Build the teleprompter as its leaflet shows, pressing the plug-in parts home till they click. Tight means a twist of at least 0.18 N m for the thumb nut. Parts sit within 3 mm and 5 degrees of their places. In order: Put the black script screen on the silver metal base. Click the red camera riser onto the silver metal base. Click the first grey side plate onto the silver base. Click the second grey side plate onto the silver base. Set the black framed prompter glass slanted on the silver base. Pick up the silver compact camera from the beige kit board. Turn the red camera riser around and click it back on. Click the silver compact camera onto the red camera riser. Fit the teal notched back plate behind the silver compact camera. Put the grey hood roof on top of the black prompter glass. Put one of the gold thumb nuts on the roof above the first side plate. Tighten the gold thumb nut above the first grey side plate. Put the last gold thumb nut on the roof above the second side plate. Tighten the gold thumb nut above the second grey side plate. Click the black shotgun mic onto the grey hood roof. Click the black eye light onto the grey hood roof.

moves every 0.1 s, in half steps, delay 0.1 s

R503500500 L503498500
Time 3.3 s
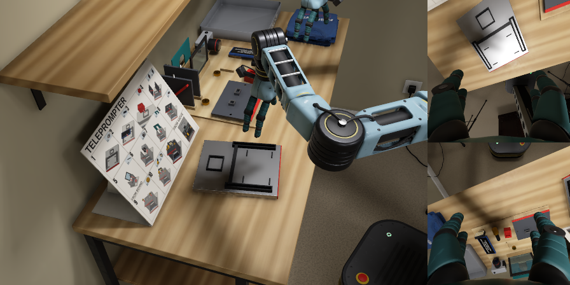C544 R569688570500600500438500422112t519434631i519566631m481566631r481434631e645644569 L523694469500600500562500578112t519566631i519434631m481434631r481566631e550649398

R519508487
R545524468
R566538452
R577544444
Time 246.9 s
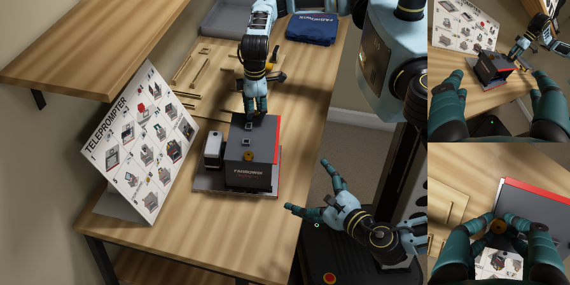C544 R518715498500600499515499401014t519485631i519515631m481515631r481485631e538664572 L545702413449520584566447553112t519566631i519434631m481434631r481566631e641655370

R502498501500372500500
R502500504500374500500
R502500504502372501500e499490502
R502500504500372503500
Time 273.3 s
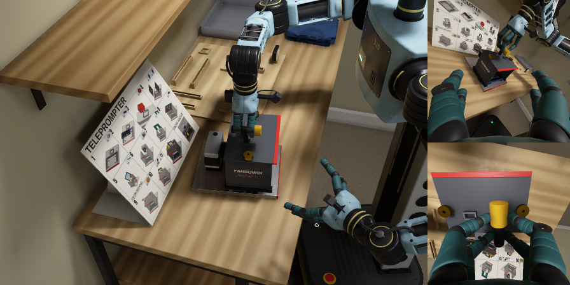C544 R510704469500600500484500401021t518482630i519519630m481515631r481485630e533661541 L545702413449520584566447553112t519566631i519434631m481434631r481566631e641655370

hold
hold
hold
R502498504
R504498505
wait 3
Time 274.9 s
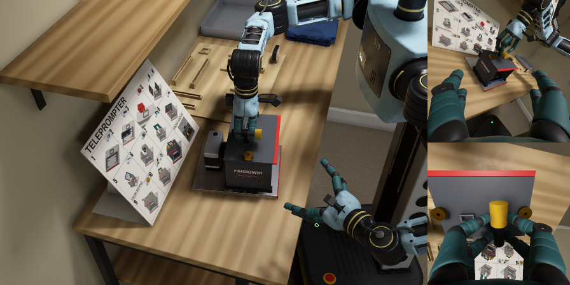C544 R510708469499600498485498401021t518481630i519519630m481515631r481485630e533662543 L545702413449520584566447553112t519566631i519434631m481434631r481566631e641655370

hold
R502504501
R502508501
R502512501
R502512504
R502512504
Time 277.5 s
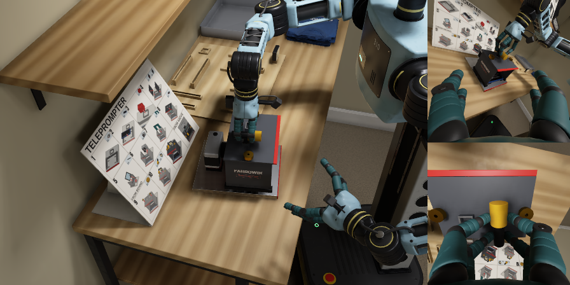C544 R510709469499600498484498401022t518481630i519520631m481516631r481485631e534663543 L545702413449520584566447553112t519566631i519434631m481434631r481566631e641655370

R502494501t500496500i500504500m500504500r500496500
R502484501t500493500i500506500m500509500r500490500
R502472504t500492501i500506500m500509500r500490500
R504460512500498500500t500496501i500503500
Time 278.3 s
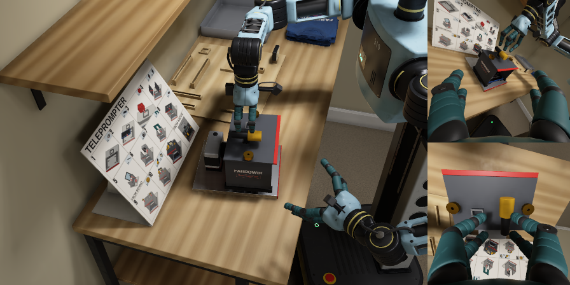C544 R510702475499600498489498401038t518473631i519527631m481527631r481473631e533660547 L545702413449520584566447553112t519566631i519434631m481434631r481566631e641655370

R510526613501474498500
R512528614501472498500e525510606
R512528614501472498500
R512528614501472498500
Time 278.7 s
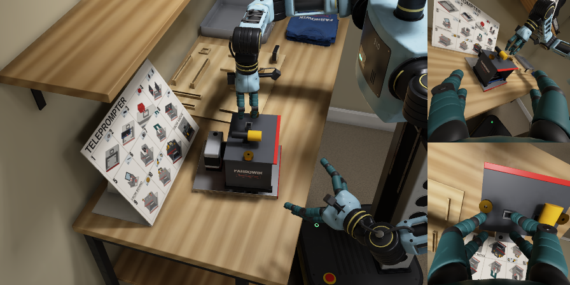C544 R512706494499600497505497400038t518473631i519527631m481527631r481473631e536663565 L545702413449520584566447553112t519566631i519434631m481434631r481566631e641655370

R511528616503474500500
R511528616503474500500
R511528616503472500500
R512530621501470498500
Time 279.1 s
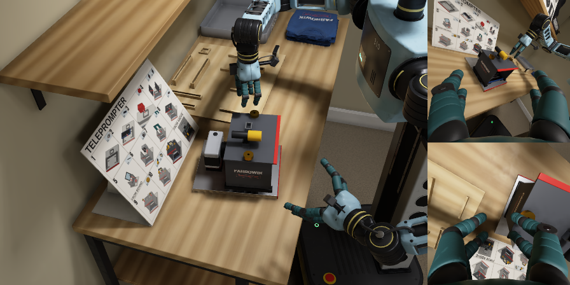C544 R514711514499600498522498402038t518473631i519527631m481527631r481473631e544665583 L545702413449520584566447553112t519566631i519434631m481434631r481566631e641655370

R513532627501470498500
R513534630501470498500
R513536627503470500500
R515536621503470500500
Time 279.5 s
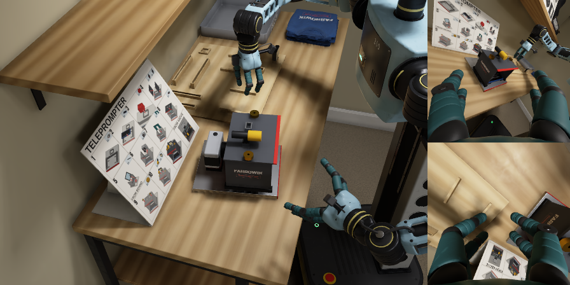C544 R515717536500600498539498408038t518473631i519527631m481527631r481473631e557665599 L545702413449520584566447553112t519566631i519434631m481434631r481566631e641655370

R515534614503472500500
R516534605503474500500
R516534598502474501500
R517536590502476501500
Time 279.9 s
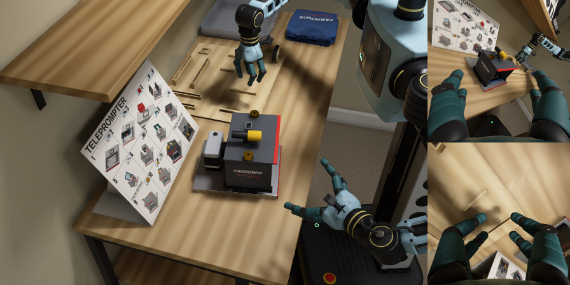C544 R518723554500600499553499415038t518473631i519527631m481527631r481473631e572662608 L545702413449520584566447553112t519566631i519434631m481434631r481566631e641655370

R517536586500478500500
R520534586500478500500
R526532587503476500500
R533526592502474501500
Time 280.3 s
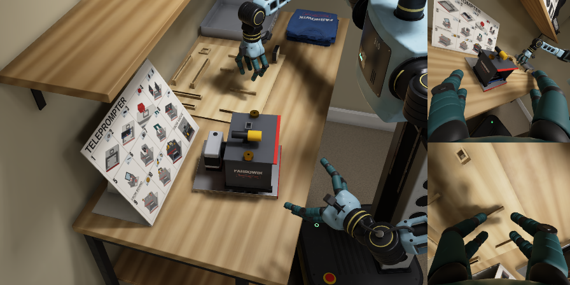C544 R520729570500600499565499424038t518473631i519527631m481527631r481473631e582660613 L545702413449520584566447553112t519566631i519434631m481434631r481566631e640655370

R539520594502472501500
R545512599502472501500
R552506603502472501500
R558498605500470500500e577466506
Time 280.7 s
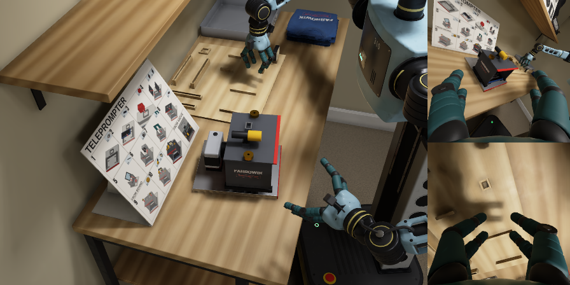C544 R528734589500600499578500438038t518473631i519527631m481527631r481473631e593655615 L545702413449520584566447553112t519566631i519434631m481434631r481566631e640655370

R563492604500470500500
R565488602500470500500
R564488600503470500500
R560488592503472500500
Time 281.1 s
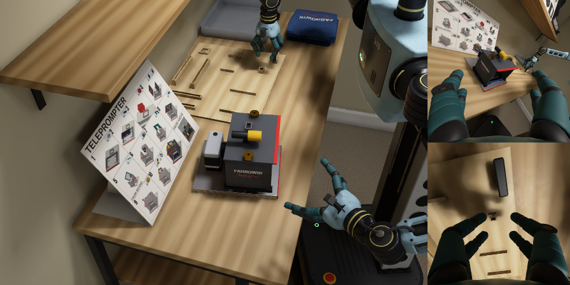C544 R538732607500600499588500453038t518473631i519527631m481527631r481473631e607648616 L545702413449520584566447553112t519566631i519434631m481434631r481566631e641655370

R552490582502474501500
R537494558500482500500
R521500532
hold
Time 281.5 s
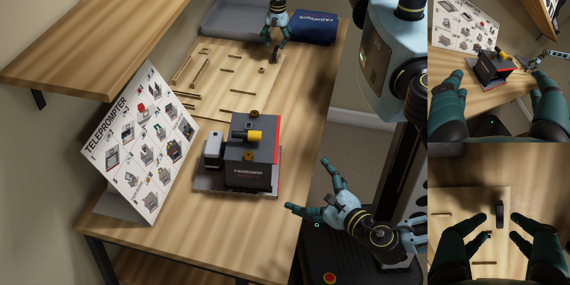C544 R547731620499600499594500466038t518473631i519527631m481527631r481473631e616644614 L545702413449520584566447553112t519566631i519434631m481434631r481566631e641655370

hold
hold
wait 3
R500500497
hold
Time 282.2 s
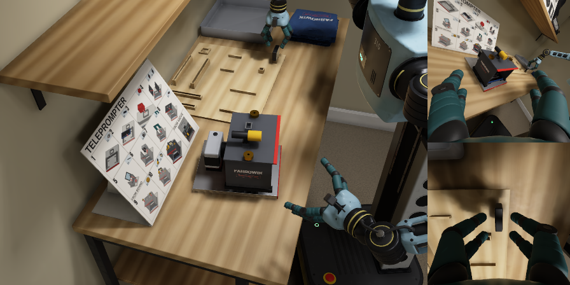C544 R547731621500600500594500466038t518473631i519527631m481527631r481473631e616644614 L545702413449520584566447553112t519566631i519434631m481434631r481566631e641655370

R500500497
hold
hold
hold
R501520498t500504499i500495499m500495499r500505499
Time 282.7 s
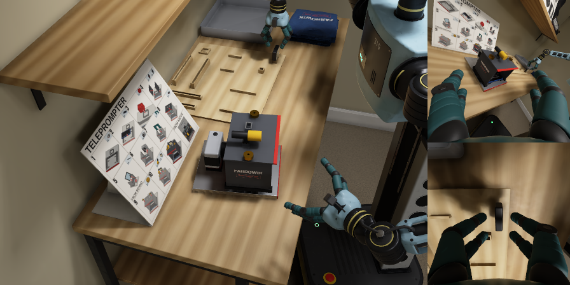C544 R547731621500600500594500466038t518473631i519527631m481527631r481473631e616644614 L545702413449520584566447553112t519566631i519434631m481434631r481566631e641655370

R501542498t500514496i500480494m500480494r500520494
R501554498t500505499i500493499m500493499r500507499
R500550500t500514495i500479492m500478492r500521492
R500534500t500495502i500508503m500508503r500492503
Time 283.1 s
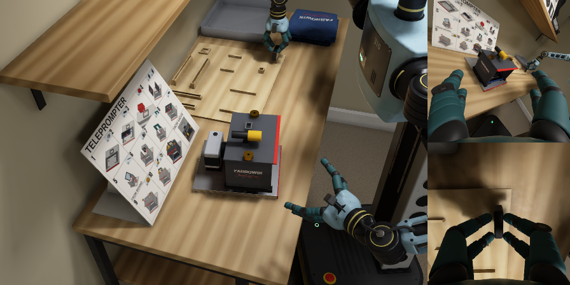C544 R547738621500600499594500466018t518481629i519515628m481515629r481484628e613645614 L545702413449520584566447553112t519566631i519434631m481434631r481566631e641655370

Rm500510503r500491503
Rt500491503i500512504m500513504r500489504
Rt500496502i500506502m500507502r500494502
Rt500499500m500502500r500499500
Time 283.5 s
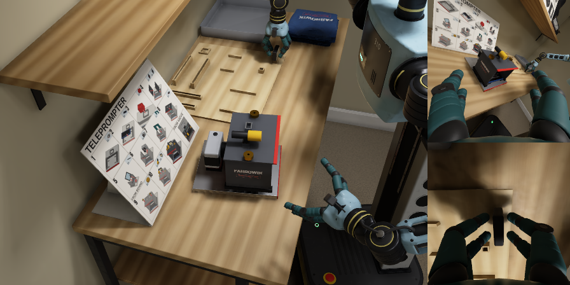C544 R547742621500600500594500466027t518478631i519521631m481522631r481478631e612646615 L545702413449520584566447553112t519566631i519434631m481434631r481566631e641655370

Rt500505500i500495500m500494500r500506500
Rt500506500
Ri500494500m500494500
Rt500505500i500494500m500494500r500506500
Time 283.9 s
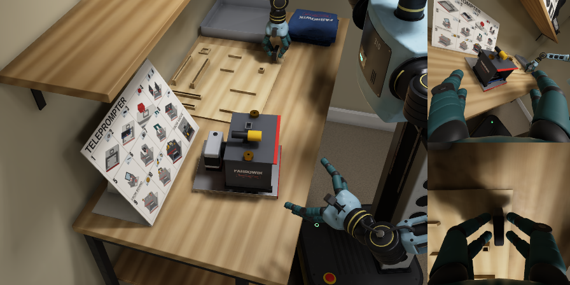C544 R547742621500600500594500466024t518480631i519520631m481521631r481480631e612646615 L545702413449520584566447553112t519566631i519434631m481434631r481566631e641655370

Rt500506500i500494500m500494500r500506500
Rt500506500i500494500m500494500r500506500
Rt500506500i500494500m500494500r500506500
Rt500506497i500490496m500490496r500510496
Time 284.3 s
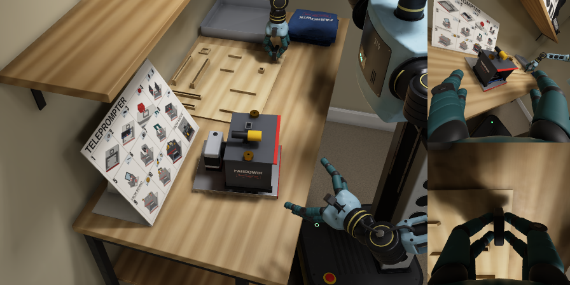C544 R547742621500600500594500466013t518486632i519515632m481515632r481485632e612646615 L545702413449520584566447553112t519566631i519434631m481434631r481566631e641655370

Rt500517491i500473485m500473485r500526485
Rt500527483i500460471m500460471r500539472
R500496500t500529482i500458468m500458468r500541468
R500478500r500540469
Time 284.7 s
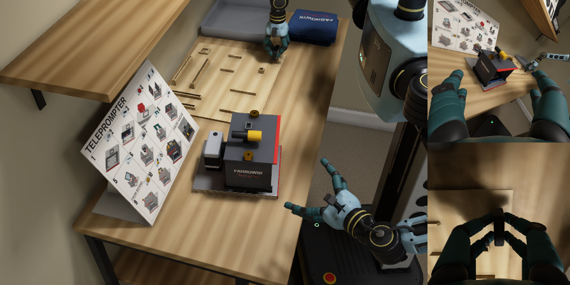C544 R547742621500600500594500466009t518487630i519513631m481513631r481487631e612646615 L545702413449520584566447553112t519566631i519434631m481434631r481566631e641655370

R501460498t500527483
R497448493
R491450481500498500500
R480468459
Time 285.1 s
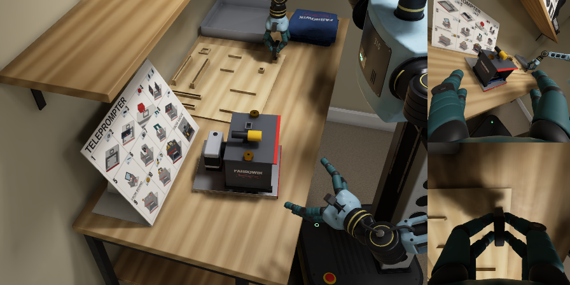C544 R547735620500600500594500466009t518488630i519513631m481513631r481488631e614644614 L545702413449520584566447553112t519566631i519434631m481434631r481566631e641655370

R467486432500496500500
R457500415500496500500
R452506405500496500500
R449508402500496500500
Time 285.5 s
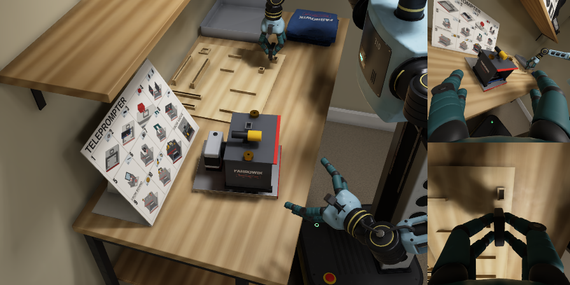C544 R541732608500600500595500468009t518488630i519513631m481513631r481488631e611645615 L545702413449520584566447553112t519566631i519434631m481434631r481566631e641655370

R450508401500496500500
R452504402500496500500
R455502401500496500500
R456496403499494502500
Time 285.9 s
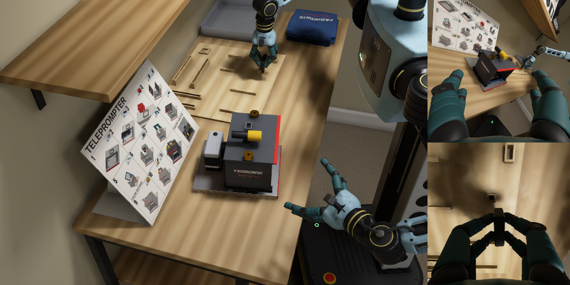C544 R532734591500600501596500471009t518488630i519513631m481513631r481488631e600651616 L545702413449520584566447553112t519566631i519434631m481434631r481566631e641655370

R459492402
R464486403499496502500
R466482402500496500500e425528481
R468476404500496500500
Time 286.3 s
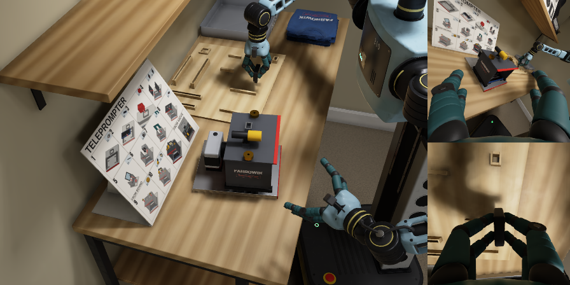C544 R524732573500600500596500473009t518488630i519513631m481513631r481488631e588658614 L545702413449520584566447553112t519566631i519434631m481434631r481566631e641655370

R469472402500496500500
R474466403499496502500
R476462402497496500500
R478456403497496500500t501526485i500459468m500459468
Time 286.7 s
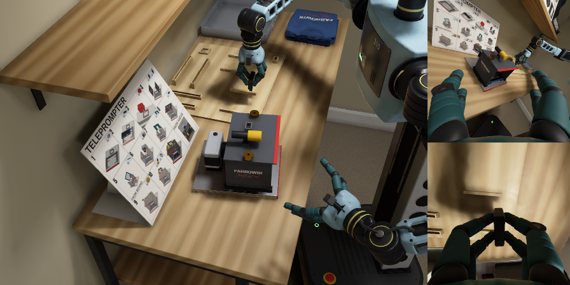C544 R519727556500600501597500476009t518488630i519513631m481513631r481488631e574662610 L545702413449520584566447553112t519566631i519434631m481434631r481566631e641655370

R482452401500496500500
R483448397500496500500
R482442391500494500500
R482440387
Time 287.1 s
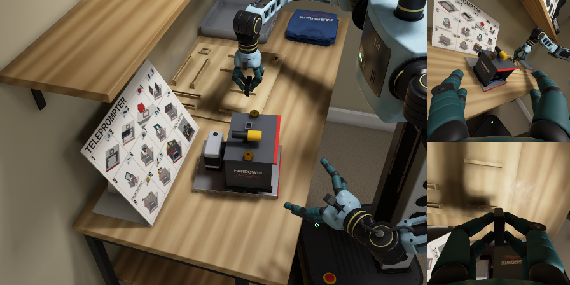C544 R515719538500600501598500478009t519488630i519513631m481513631r481488631e561665601 L545702413449520584566447553112t519566631i519434631m481434631r481566631e641655370

R485440384499496502500e422488420
R488444389499496502500
R491450395
R495456403498496499500
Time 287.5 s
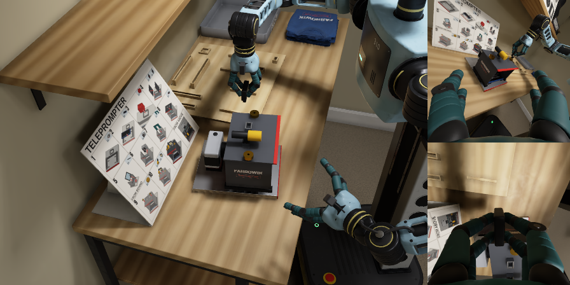C544 R512709518500600501598500481009t519488630i519513631m481513631r481488631e547663587 L545702413449520584566447553112t519566631i519434631m481434631r481566631e641655370

R498462410
R503468416499496502500
R505472420
R512476415499498502500
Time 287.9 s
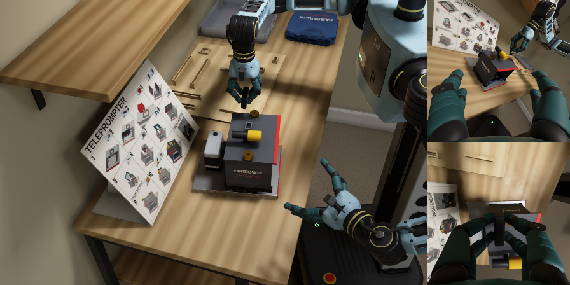C544 R511703503501600501598499482009t519488630i519513631m481513631r481488631e538661573 L545702413449520584566447553112t519566631i519434631m481434631r481566631e641655370

R514480412
R512492428497498500500
R509508453
R505516479
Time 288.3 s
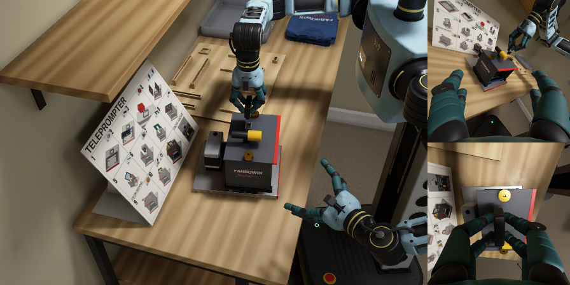C544 R513700487500600501599500483009t519488630i519513631m481513631r481488631e534659560 L545702413449520584566447553112t519566631i519434631m481434631r481566631e641655370

R503518495
hold
Rt500526485i500458467m500459467
hold
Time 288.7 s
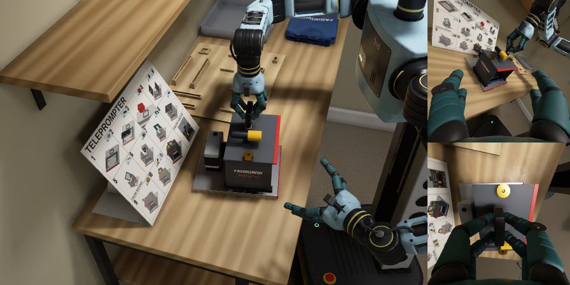C544 R513702485500600500599500484009t519488630i519513631m481513631r481488631e534661558 L545702413449520584566447553112t519566631i519434631m481434631r481566631e641655370

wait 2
R502500504
hold
R500502503500500497500
R500506503498500496500
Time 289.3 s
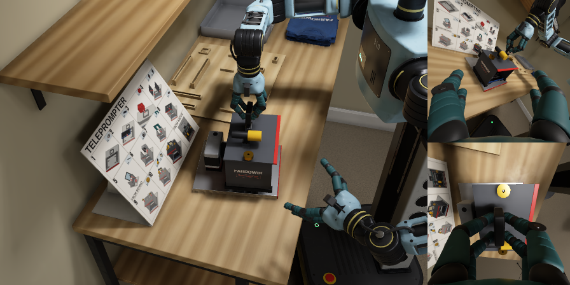C544 R513702485500600500599500484009t519488630i519513631m481513631r481488631e534661558 L545702413449520584566447553112t519566631i519434631m481434631r481566631e641655370

R499510502496500495500e500500503
R500514503
R500516503
R502518504
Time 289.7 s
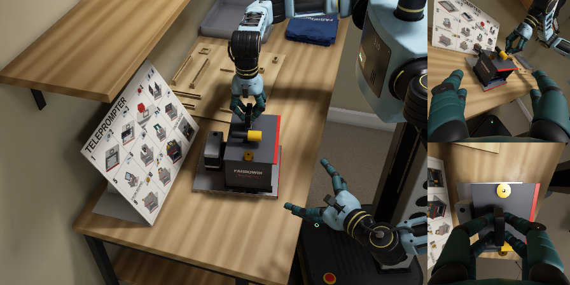C544 R513704485503600498599497484009t519488630i519513631m481513631r481488631e534661558 L545702413449520584566447553112t519566631i519434631m481434631r481566631e641655370

R502516504
R503514502
R502512501
R502514501
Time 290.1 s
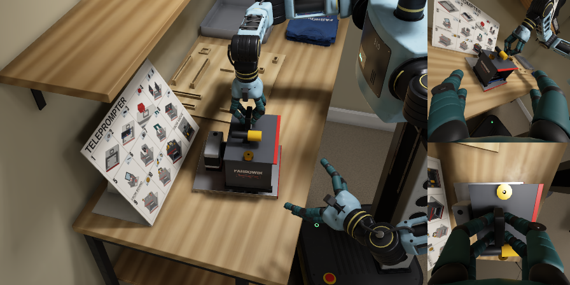C544 R513707485503600498599497484009t519488630i519513631m481513631r481488631e534663559 L545702413449520584566447553112t519566631i519434631m481434631r481566631e641655370

R502520501
R502524501
R502526501501500498500t500527483i500460469m500460469
hold
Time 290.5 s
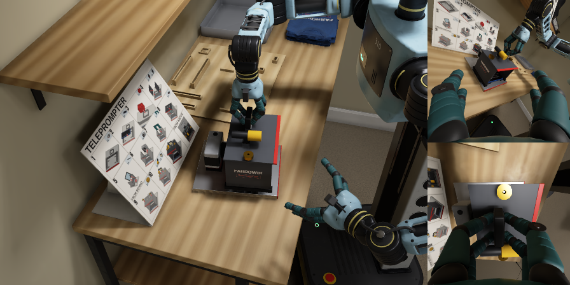C544 R513708485502600498599497484008t519488630i519512631m481512631r481488630e534663559 L546702413449520584566447553112t519566631i519434631m481434631r481566631e640655370

R502518501
R502506501
R500498503
R500494503
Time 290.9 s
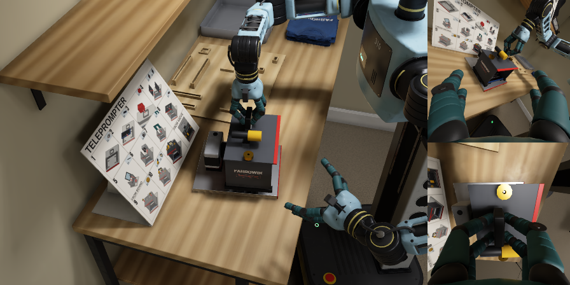C544 R513708485503600498599497484008t519488629i519513631m481513631r481488630e534663558 L545702413449520584566447553112t519566631i519434631m481434631r481566631e640655370

R502492501
hold
R502492501
hold
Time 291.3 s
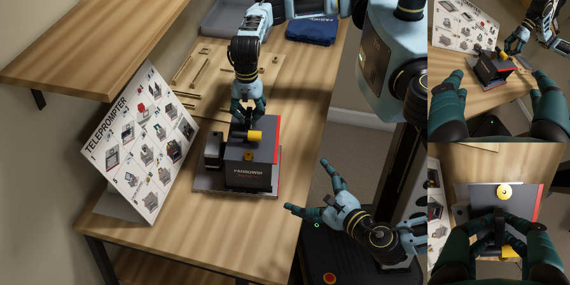C544 R513707485504600498599496484009t519488629i519513631m481513631r481488630e534663558 L545702413449520584566447553112t519566631i519434631m481434631r481566631e641655370

hold
R502496501t500515493i500477488m500477488r500523488
R502500501t500501500i500501500m500501500r500501500
Rt500498500i500502500m500502500r500498500
R502496501t500496500i500503500m500503500r500496500
R503486502t500490500i500510500m500510500r500490500
R503472502t500488501i500511500m500511500r500488500
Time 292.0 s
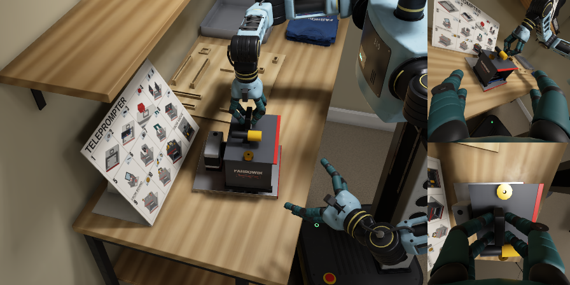C544 R513707485503600498599496484016t519484630i519516631m481516631r481484631e534663558 L545702413449520584566447553112t519566631i519434631m481434631r481566631e641655370

R505452503t500493501i500508500m500508500r500492500
R508438506i500503500m500503500
R528434513e498452513
R549438520e502446528
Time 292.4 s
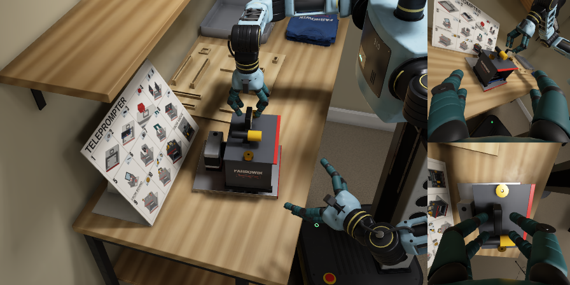C544 R513700485503600498599497484034t519475631i519525631m481525631r481475631e534660558 L545702413449520584566447553112t519566631i519434631m481434631r481566631e641655370

R572440529e508436540
R585440536e511448543
R585446536t500499500e512460538
R577452533e513462534
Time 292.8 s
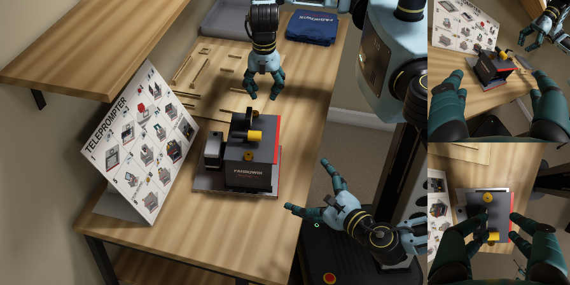C544 R526688490502600498599498484033t519476631i519525631m481525631r481475631e535650564 L545702413449520584566447553112t519566631i519434631m481434631r481566631e641655370

R559464525e511464525
R542476517e509472519
R525486510e506482509
R513494506
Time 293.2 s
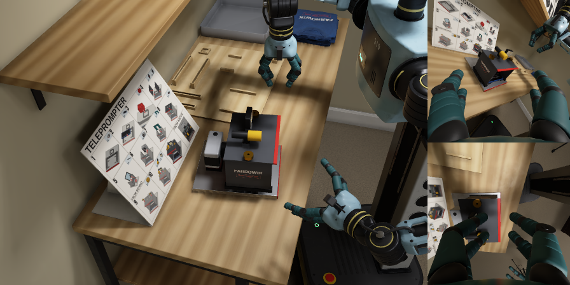C544 R535682494502600498599497484034t519475631i519525631m481525631r481475631e537644570 L545702413449520584566447553112t519566631i519434631m481434631r481566631e641655370

hold
hold
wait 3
R504500505
hold
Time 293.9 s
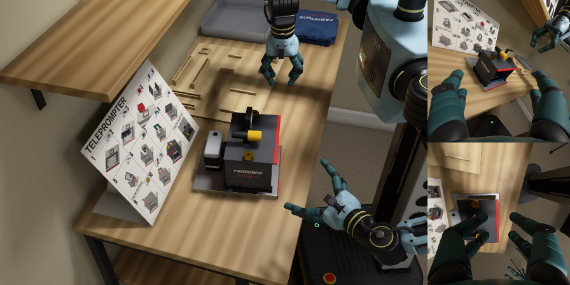C544 R536681494503600498599497484034t519475631i519525631m481525631r481475631e538642570 L545702413449520584566447553112t519566631i519434631m481434631r481566631e641655370

hold
R503498502
hold
hold
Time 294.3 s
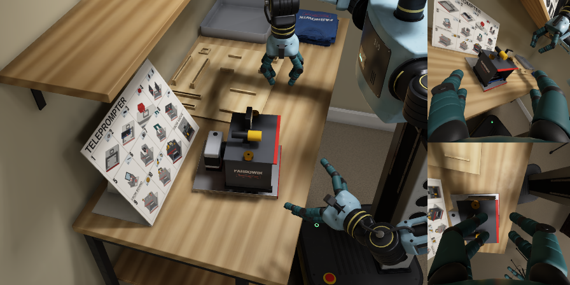C544 R536681495503600498599496484034t519475631i519525631m481525631r481475631e538643570 L545702413449520584566447553112t519566631i519434631m481434631r481566631e641655370

hold
hold
hold
hold
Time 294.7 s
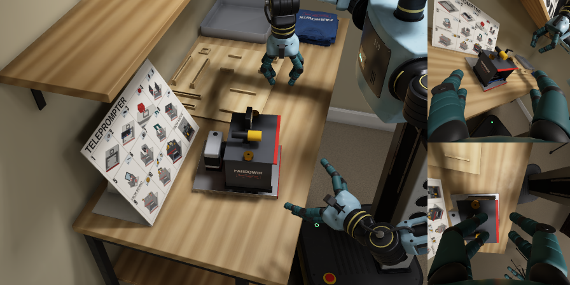C544 R536681495503600499599496484034t519475631i519525631m481525631r481475631e538642570 L545702413449520584566447553112t519566631i519434631m481434631r481566631e641655370

done
